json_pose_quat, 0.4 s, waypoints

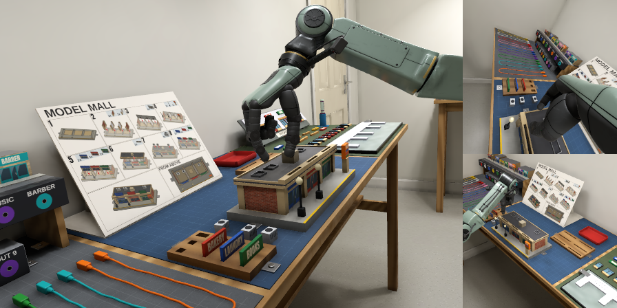R 602 20 139, -6 10 -99, 87 50 -1, 18, tips 20 30 149, 20 81 150, 8 53 89, -13 48 80. Base. Camera 523 670 281, 24 -95 -21, -97 -23 -10
{"arm": {"position": [0.602, 0.020, 0.139], "rotation": [0.054, -0.501, -0.863, -0.028], "gripper": 0.018, "thumb": [0.020, 0.030, 0.149], "index": [0.020, 0.081, 0.150], "middle": [0.008, 0.053, 0.089], "ring": [-0.013, 0.048, 0.080]}, "base": [0.000, 0.000, 0.000]}

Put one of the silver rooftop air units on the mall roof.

{"arm": {"position": [0.611, 0.099, 0.111], "rotation": [0.092, -0.277, -0.956, -0.025], "gripper": 0.017, "thumb": [0.020, 0.031, 0.149], "index": [0.020, 0.082, 0.150], "middle": [0.008, 0.053, 0.090], "ring": [-0.013, 0.049, 0.080]}}
